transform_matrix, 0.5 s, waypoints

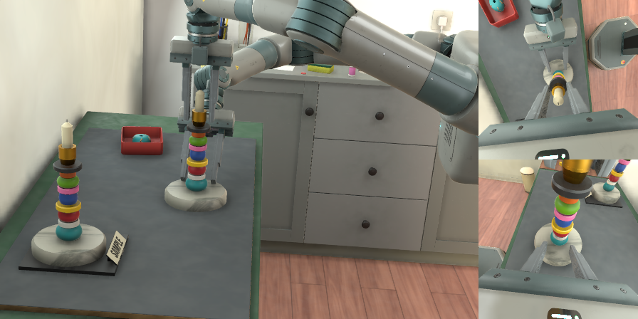R 682 72 53, 1 71 -70, 100 -1 0, 57. L 683 108 211, 0 0 -100, -100 0 0, 43. Camera 488 1752 743, 6 -93 -36, -99 -8 6
right matrix: 0.005 1.000 0.006 0.682 0.700 -0.007 0.714 0.072 0.714 0.001 -0.700 0.053; gripper: 0.057
left matrix: -0.003 -1.000 0.000 0.683 -1.000 0.003 -0.002 0.108 0.002 0.000 -1.000 0.211; gripper: 0.043

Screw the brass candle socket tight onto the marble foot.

right matrix: 0.003 1.000 0.004 0.681 0.707 -0.005 0.707 0.072 0.707 0.000 -0.708 0.047; gripper: 0.058
left matrix: -0.003 -1.000 -0.001 0.683 -1.000 0.003 -0.001 0.109 0.001 0.001 -1.000 0.210; gripper: 0.003
